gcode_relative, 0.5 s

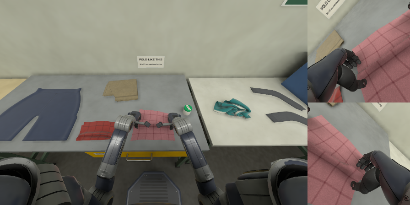R 443 -110 869, 4 1 -100, 100 1 4, 45, tips 15 17 124, 21 77 125, 4 77 125, -13 77 122, -28 79 110. L 453 108 869, 3 0 -100, -99 11 -3, 46, tips 15 -16 124, 21 -78 125, 4 -77 125, -13 -78 122, -27 -80 109. Base. Head 0 50. Camera 109 0 1492, 64 0 -77, 0 -100 0

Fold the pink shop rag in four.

T1 G91 G1 X7.2 Y-2.1 Z-8.6 A-0.5 B0.6 C-2.5 S29.9
T1 M100 (thumb) 0.5 12.9 -1.0
T1 M100 (index) 0.0 -6.2 0.0
T1 M100 (middle) 0.0 -3.9 0.0
T1 M100 (ring) 0.0 -2.8 0.0
T1 M100 (little) -0.1 -1.9 0.0
T2 G91 G1 X1.2 Y-4.2 Z-8.9 A0.0 B0.1 C-0.5 S46.2
